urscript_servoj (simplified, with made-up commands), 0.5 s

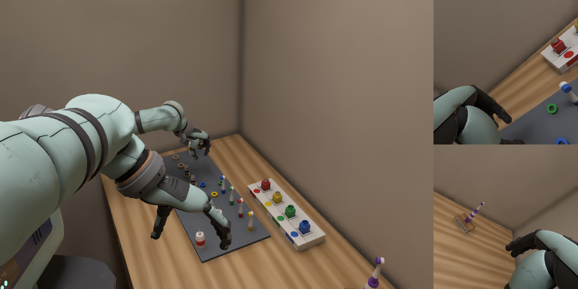R joints 135 40 -89 121 -116 93 -98, 342 33 1205, 0 0 -100, 100 0 0, 81, tips 13 -10 103, 18 89 104, 3 90 105. L joints -28 50 36 106 64 -76 51, 260 643 925, 0 0 -100, -73 -69 0, 15, tips 13 -20 104, 13 -59 105, 5 -36 62. Torso joints 313. Base. Camera 423 -310 1586, -10 84 -54, 99 10 -2
right: servoj([2.3519, 0.6904, -1.5535, 2.1051, -2.0202, 1.6158, -1.7098])
right: rq_move(0)
right: set_thumb([0.013, -0.010, 0.103])
right: set_index([0.018, 0.089, 0.104])
right: set_middle([0.003, 0.090, 0.105])
left: servoj([-0.4964, 0.8768, 0.6299, 1.8428, 1.1092, -1.3328, 0.8901])
left: rq_move(207)
left: set_thumb([0.013, -0.020, 0.104])
left: set_index([0.013, -0.059, 0.105])
left: set_middle([0.005, -0.036, 0.062])
set_torso([0.313])
set_base([0.000, 0.000, 0.0000])

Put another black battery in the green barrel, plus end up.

right: servoj([2.3520, 0.6898, -1.5541, 2.1043, -2.0208, 1.6158, -1.7101])
left: servoj([-0.5838, 0.7636, 0.6751, 1.8051, 1.0174, -1.2358, 0.8594])
left: rq_move(206)
left: set_middle([0.005, -0.036, 0.061])
set_base([0.000, 0.000, 0.0001])
